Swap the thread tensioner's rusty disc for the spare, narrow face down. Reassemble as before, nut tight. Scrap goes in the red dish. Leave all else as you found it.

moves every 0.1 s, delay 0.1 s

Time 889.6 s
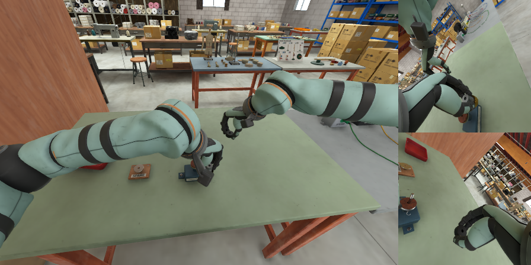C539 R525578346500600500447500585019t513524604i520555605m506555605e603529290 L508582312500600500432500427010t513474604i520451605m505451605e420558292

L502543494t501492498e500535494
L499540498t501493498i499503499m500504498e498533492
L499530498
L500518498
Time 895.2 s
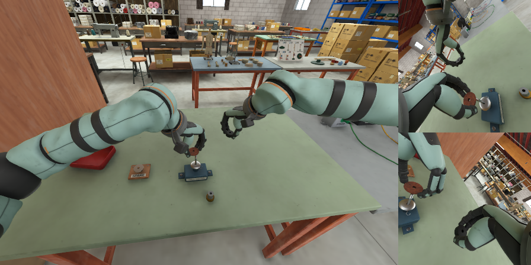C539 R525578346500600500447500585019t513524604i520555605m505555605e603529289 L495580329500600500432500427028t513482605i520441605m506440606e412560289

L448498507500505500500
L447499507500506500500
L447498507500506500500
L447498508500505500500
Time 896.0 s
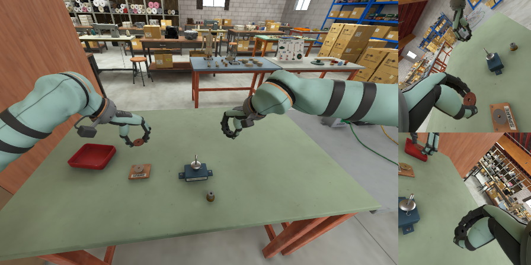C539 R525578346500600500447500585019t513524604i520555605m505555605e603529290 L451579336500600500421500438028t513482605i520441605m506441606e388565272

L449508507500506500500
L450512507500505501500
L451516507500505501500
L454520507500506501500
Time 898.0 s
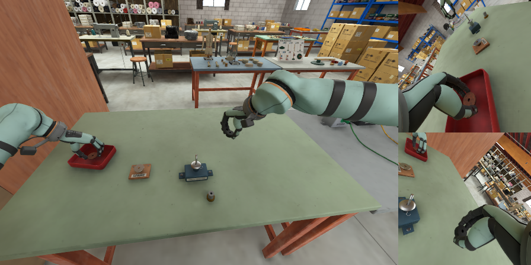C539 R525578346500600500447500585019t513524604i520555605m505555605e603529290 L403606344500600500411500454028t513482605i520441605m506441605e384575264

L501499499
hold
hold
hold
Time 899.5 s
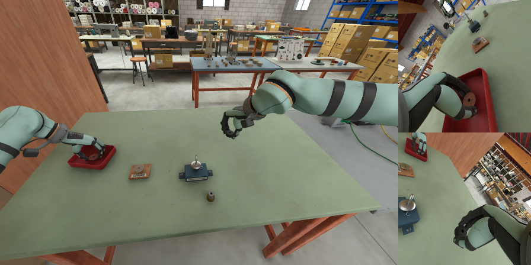C539 R525578346500600500447500585019t513524604i520555605m505555605e603529290 L404607343500600500411500453030t513483604i520441606m506440606e384575264

L501483499t500503500i500497500m500497500
L503470498500499500500i500495500m500496500
L507462497500498500500t500502500
L521469492500495500500
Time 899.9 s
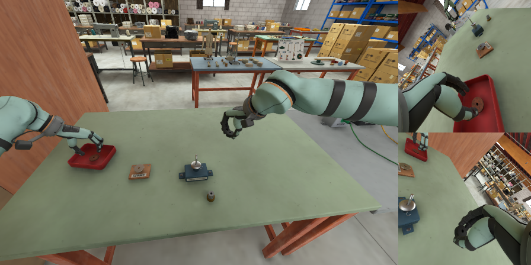C539 R525578346500600500447500585019t513524604i520555605m505555605e603529289 L405598343500600500412500453037t513486604i520436606m506436606e383572264

L536482488500492500500
L544492486500492500500
L547497485500491499500e501509497
L548499485500491499500
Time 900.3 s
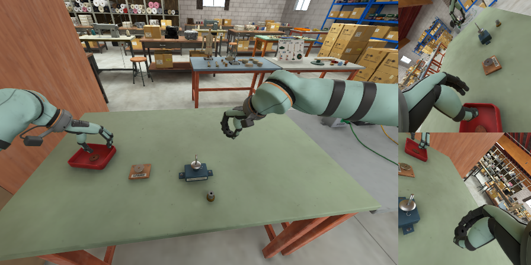C539 R525578346500600500447500585019t513524604i520555605m505555605e603529290 L420591339499600500418499443039t513486604i520435606m506435606e380569262

L547499485500491499500
L547499485500492499500
L545501486500492499500
L537513488500492499500
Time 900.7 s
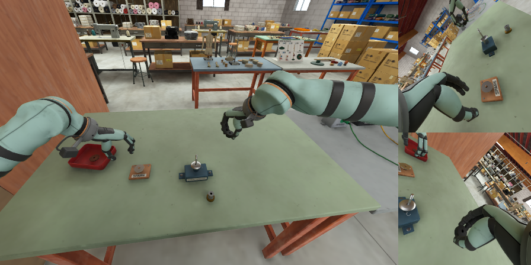C539 R525578346500600500447500585019t513524604i520555605m505555605e603529290 L441592333500600500426500432039t513486604i520435606m506435606e381572263

L526524491500493499500
L513525495
L503521498500499500500
L500512499
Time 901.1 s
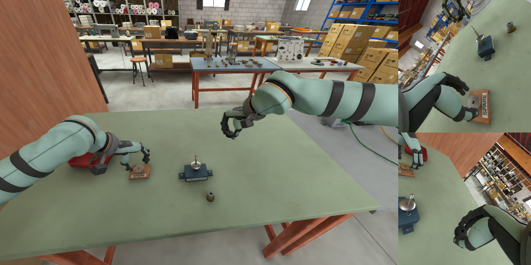C539 R525578346500600500447500585019t513524604i520555605m505555605e603529290 L450602330500600500432500427039t513486604i520435606m506435606e384577264

L500505498
hold
L500499499
hold
hold
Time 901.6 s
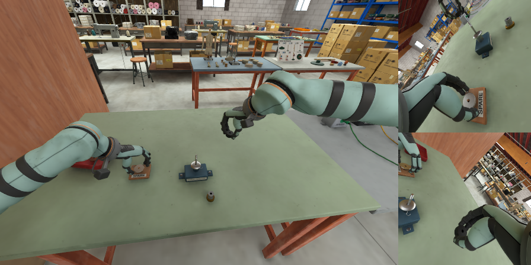C539 R525578346500600500447500585019t513524604i520555605m505555605e603529290 L450605330500600500432500427039t513486604i520435606m506435606e384579263

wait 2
Lt500494500i500506500m500506500
hold
Li500506500m500506500
Lt500496500i500506500m500506500
Lt500501500i500506500m500501500
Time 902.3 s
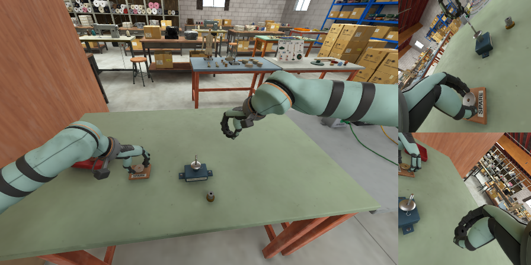C539 R525578346500600500447500585019t513524604i520555605m505555605e603529290 L450605330500600500432500427029t513482605i520440606m506440606e384579263

Lt500499500i500502500m500502499
Lt500495499i500501499m500503499
hold
L499496499i500502499
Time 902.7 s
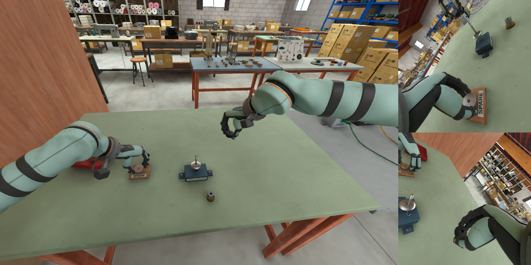C539 R525578346500600500447500585019t513524604i520555605m505555605e603529290 L450604330500600500432500427028t513483605i520443606m506441606e384579263

L499491499
L500481499
L501470499e501487508
L504462499
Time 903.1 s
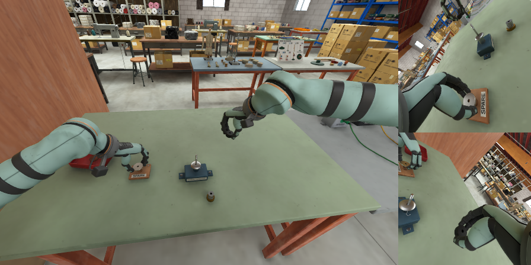C539 R525578346500600500447500585019t513524604i520555605m505555605e603529290 L450601330500600500432500427027t513482605i520443605m506441606e384576264

L509456499
L520458498
L533468498
L542479498
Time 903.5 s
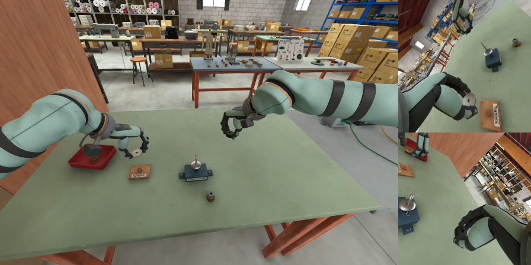C539 R525578346500600500447500585019t513524604i520555605m505555605e603529290 L455583330500600500432500427027t513482605i520443605m506441606e386566270

L547489497
L549496497e533499525
L549498497e536501523
L549498497e537499521
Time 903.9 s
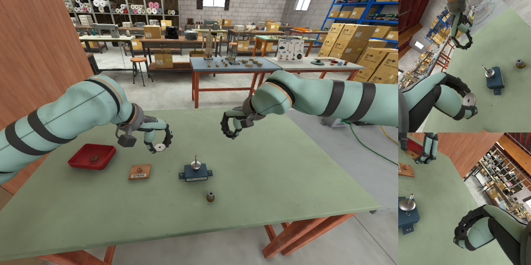C539 R525578346500600500447500585019t513524604i520555605m505555605e603529290 L474578329499600500432499427027t513482605i520443605m506441606e398561281

L548498497
L540503497
L526509498
L512510498
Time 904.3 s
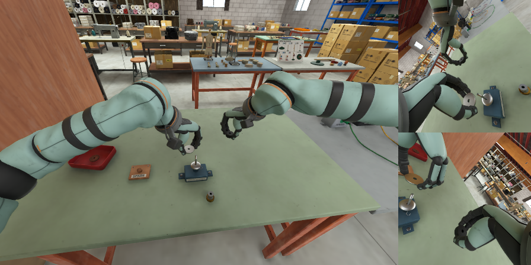C539 R525579346500600500447500585019t513524604i520555605m505555605e602529290 L495579329499600499432499427027t513482605i520443605m506441606e413560289

L503506498
L499502499t501495499
L499500499
hold
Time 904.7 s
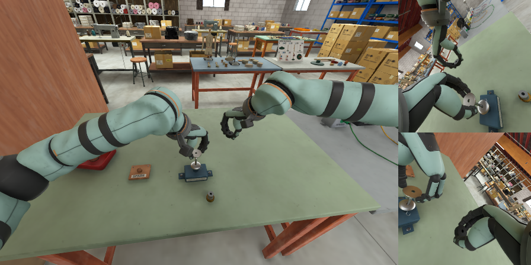C539 R525579346500600500447500585019t513524604i520555605m505555605e603529290 L498583329500600500432500427027t513482604i520443605m506441606e416562290

hold
Rt499511498m501494499
hold
hold
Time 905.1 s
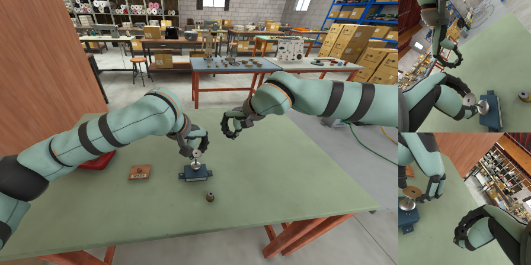C539 R525579346500600500447500585019t512523604i520555605m505555605e603529290 L498583329500600500432500427027t513482604i520443605m506441606e416563290

L497499499
Rt502512496m500494497
hold
hold
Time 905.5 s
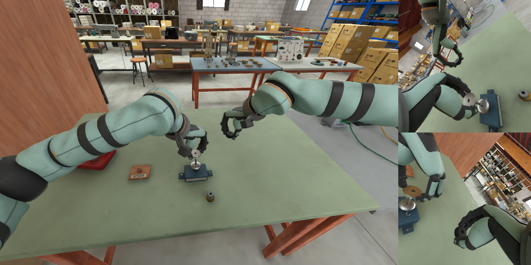C539 R525579346500600500447500585019t511523605i520554605m506555606e603529290 L498583329500600500432500427027t513482604i520443605m506441606e415563290

hold
L500498498
L501498498
L501501499
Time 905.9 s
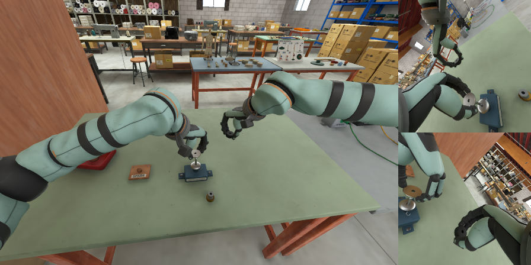C539 R525579346500600500447500585019t512523604i520554605m506555605e603529290 L498583329500600500432500427027t513482604i520443605m506441606e415563290

Rt502512497m499495498 L500504499
L499507499
L499510499
L499515498
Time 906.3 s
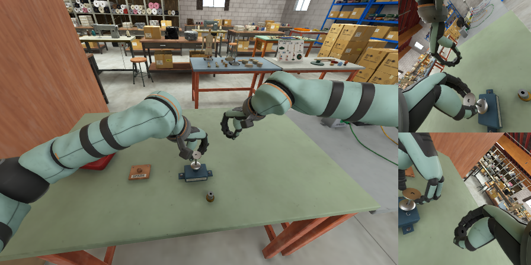C539 R525579346500600500447500585019t512523604i520554605m505555605e603529290 L498585329500600500432500427027t513482604i520443605m506441606e415564290

L499519498
L500516499
L500511499
hold
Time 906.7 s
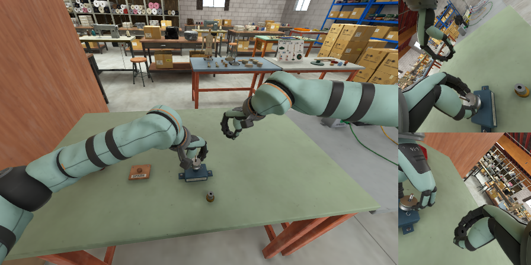C539 R525579346500600500447500585019t512523604i520554605m505555605e603529290 L498593329500600500432500427027t513482604i520443605m506441606e415569288

L499500498
hold
hold
Lt500497500i499501500
Lt500499500i500501500m500501500
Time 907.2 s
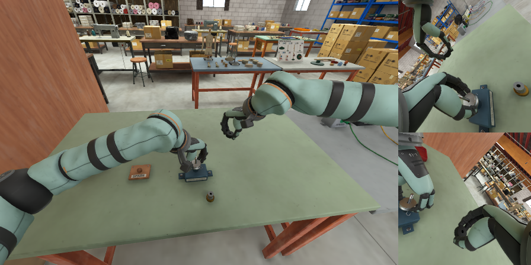C539 R525579346500600500447500585019t512523604i520554605m505555605e603529290 L498595329500600500432500427027t513482604i520443605m506441606e415570288

L500498499500499500500t500501500i500499500m500499500
Rt503512497 Lt500501500i500499500m500498500
L499494499t500502500i500498500m500498500
L499487499t500502500i500497500m500497500
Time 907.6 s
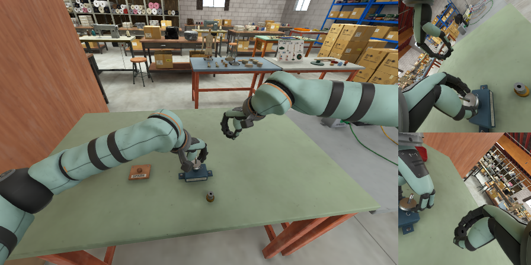C539 R525579346500600500447500585019t512523604i520554605m505555605e603529290 L498594329500600500433500426029t513483605i520442605m506441606e415570288

L499474499t500503500i500495500m500495500
L501463496t500501500m500497500
L508466483m500498499e506480506
L516476469m500500499
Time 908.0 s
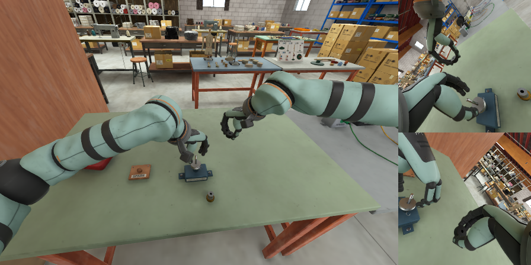C539 R525579346500600500447500585019t514523604i520555605m505555605e603529290 L498587329500600500433500426036t513486605i520438605m506436606e415563290

Rt500512497 L521492461500501500500
L522507459
L517527468
L509540481
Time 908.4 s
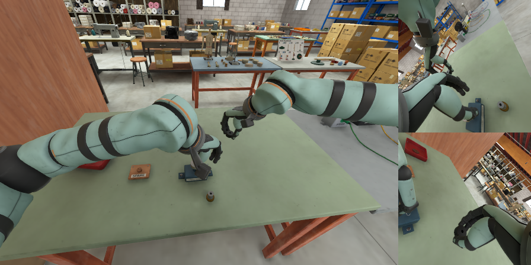C539 R525578346500600500447500585019t513523604i520555605m505555605e603529290 L507581313500600500432500426037t513486605i520436605m506436605e420558292

L503540491e501535494
L500532497
L499518499
L499507499
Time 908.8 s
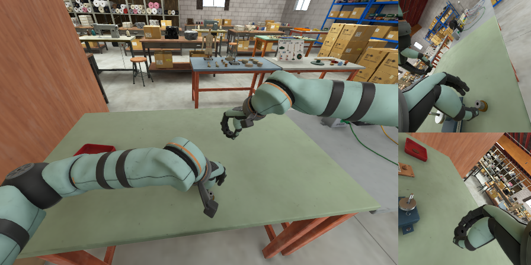C539 R525578346500600500447500585019t513523604i520555605m505555605e603529290 L510597308500600500432500427037t513486605i520436605m506436605e421570290

hold
L500499499
hold
hold
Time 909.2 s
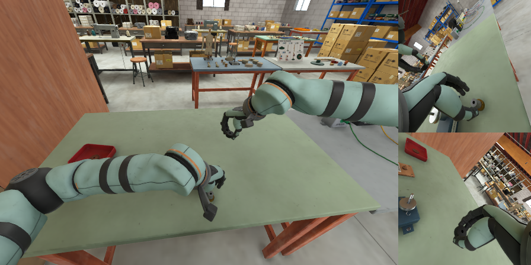C539 R525578346500600500447500585019t513523604i520555605m505555605e603529290 L510600309500600500432500427037t513486605i520436605m506436605e421572290

L498506498t500497500i500503500m500503500
L498513497t500495500i500505500m500505500
L499514497t500495500i500505500
L499511498t500498500i500501500m500501500
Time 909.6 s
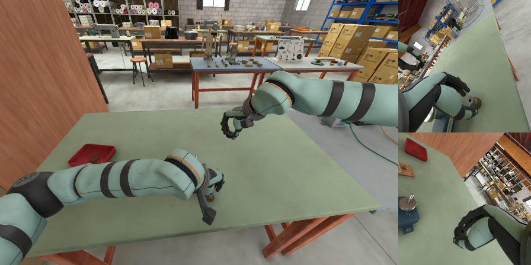C539 R525578346500600500447500585019t513523604i520555605m505555605e603529290 L509604308500600500432500427030t513482605i520440605m506439605e420574289

L499506499t500496500i500502500m500501500
Lt500499500i500501500
Lt500497500i500503500m500502500
Lt499500500i500501500
Lt500497500i500503500m500502500
Lt500495500i500505500m500505500
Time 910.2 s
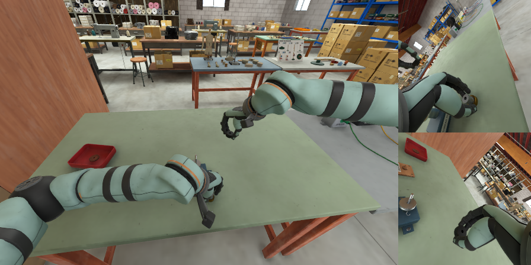C539 R525578346500600500447500585019t513523604i520555605m505555605e603529290 L509606308500600500432500427024t513479605i520443605m506442605e420577288

Lt500495500i500505500
Lt500495500i500506500m500505500
Lt500495500i500506500m500505500
Lt500495500i500506500m500505500
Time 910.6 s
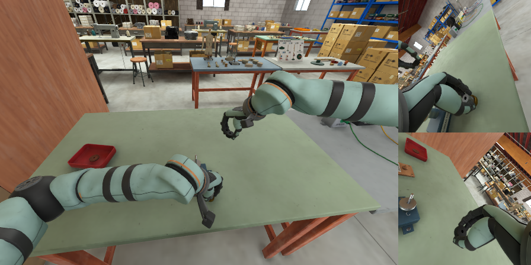C539 R525578346500600500447500585019t513523604i520555605m505555605e603529290 L509606308500600500432500427013t513474605i520449606m506447605e420577288

Lt500500499i499501500m500503500
Lt500494498i499503499m499501499
Lt501489497i499504498m499502498
Lt501486496i499506498m499504498
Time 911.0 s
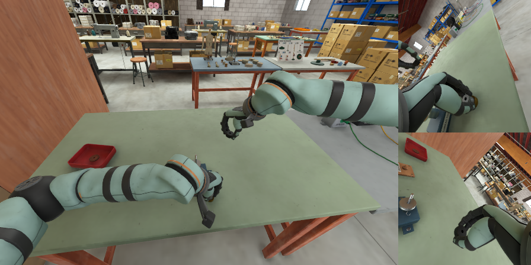C539 R525578346500600500447500585019t513523604i520555605m505555605e603529290 L509606308500600500432500427011t513474605i520451606m505449605e420577288

Lt502488496
L500493499i498507498m500505498
L500486499m500506498
L499475499t501490497
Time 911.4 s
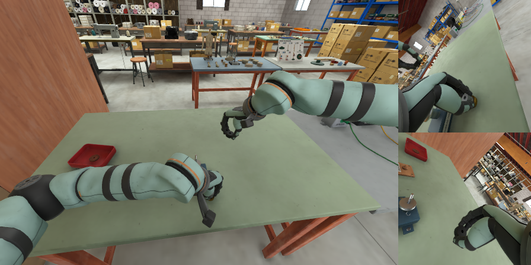C539 R525578346500600500447500585019t513523604i520555605m505555605e603529290 L509605308500600500432500427009t513471604i520451606m505449605e420576288

L499464499
L498455500
L497450503
Rt499512497 L491454513e497474503
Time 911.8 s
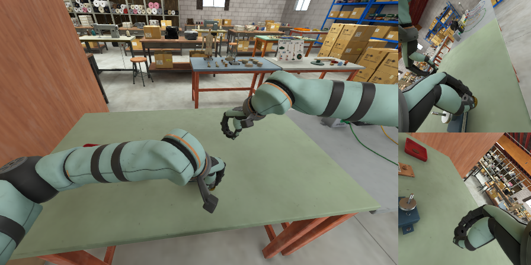C539 R525578346500600500447500585019t513523604i520555605m505555605e603529290 L509589309500600500432500427009t513472604i520451606m505449605e421565291

L485463525
L479478535
L477492539
L481504530
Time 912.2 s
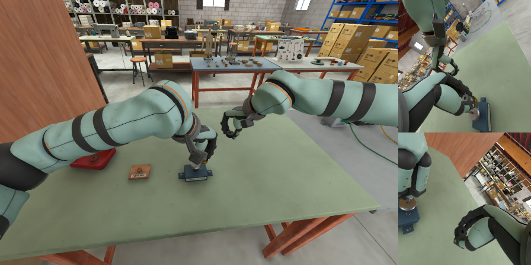C539 R525578346500600500447500585019t511523604i520554605m505555605e603529290 L502576321500600499432500427009t513472604i520451606m505449605e418556291

L487510519
Rt502512497 L494508508
L499504501t500489497
hold
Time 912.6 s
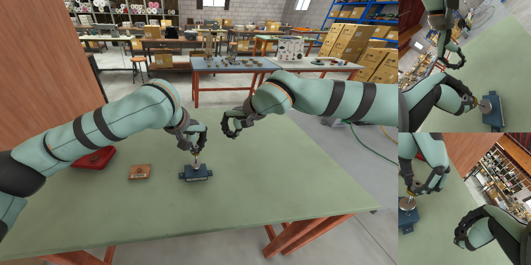C539 R525578346500600500447500585019t512523604i520554605m505555605e603529289 L498579329500600500432500427009t513472604i520451606m505449605e415560290

hold
hold
L500499498
L501500498
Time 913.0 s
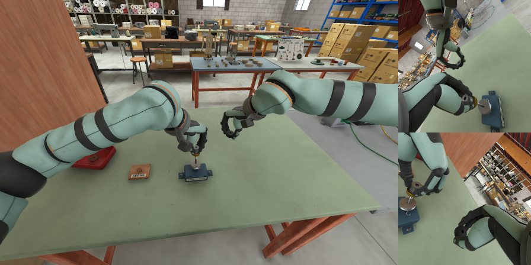C539 R525578346500600500447500585019t512523604i520554605m505555605e603529290 L498580329500600500432500427009t512472605i520451606m505449605e416560290

L500502498
L499504499
L499506499
L499508498
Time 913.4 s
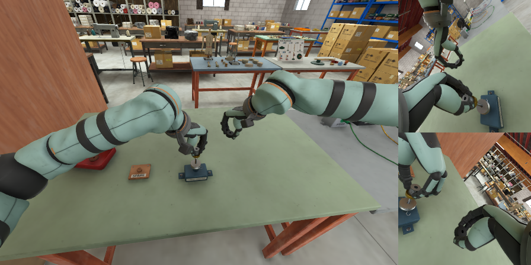C539 R525578346500600500447500585019t512523604i520554605m505555605e603529290 L498582329500600500432500427009t512472605i520451606m505449605e415561290

L499513498
L499517499
L499515499
L499510499e501513497
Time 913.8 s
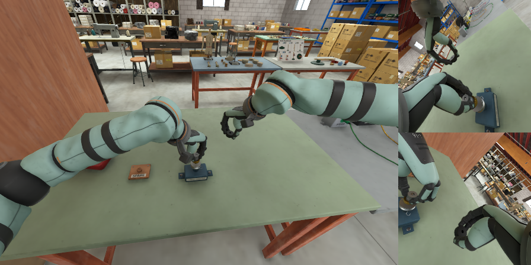C539 R525578346500600500447500585019t512523604i520554605m505555605e603529290 L498588328500600500432500427009t512472605i520451606m505449605e415566289

L500504499
hold
hold
hold
Rt503512497 Lt500494499i500503499m500502499
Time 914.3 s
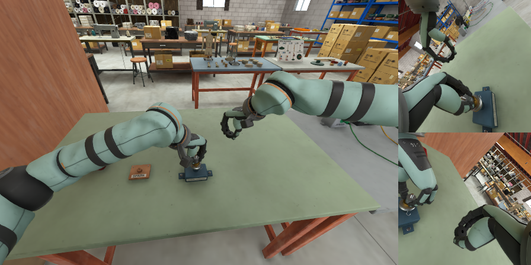C539 R525579346500600500447500585019t512523604i520554605m505555605e603529290 L498591329500600500432500427009t512472605i520452606m505450605e415569289

Lt500499500i500499500m500500501
L499499499500499500500t500501500m500499500
L499498499t500501500i499498500m500498500
L499495498t500502500i500498500m500498500
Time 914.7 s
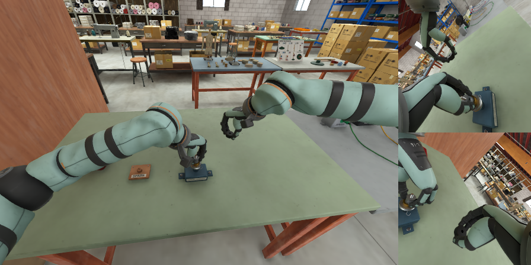C539 R525579346500600500447500585019t514523604i520555605m505555605e603529290 L498591329500600500433500426012t512474605i520450606m505449606e415569289

L499489498t500503500i500497500m500497500
L500477499t500507499i500491499m500492499
L497468498m500494499
Rt500512497m500496499 L483469495t501504500
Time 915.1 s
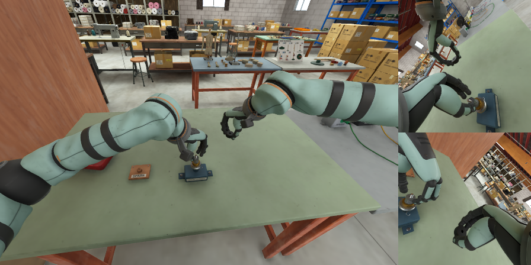C539 R525578346500600500447500585019t514523604i520555605m505555605e603529290 L498584328500600500433500426022t512478605i520444605m505443605e416565289

R498498498 L468476492i500498500
R491498494500498500500 L458487489
R483498489500494500500 L453495488500501500500
R472498482500490500500 L452499488e462508476
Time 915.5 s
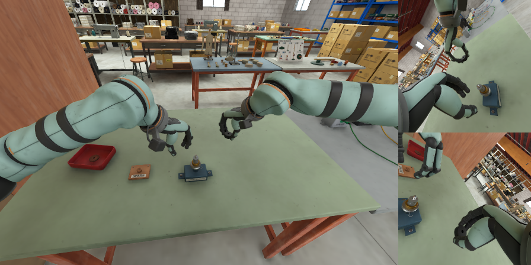C539 R523578344500600500444500583019t513523604i520555605m505555605e602529290 L484576325500600500433500426028t513481605i520440605m505441605e405559286

R462497475500487500500 L452500488e464508473
R456497472500485500500 L452499488e465504471
R456498472500485500500 L452499487e466502468
R466504477500488500500 L452500488e468502466
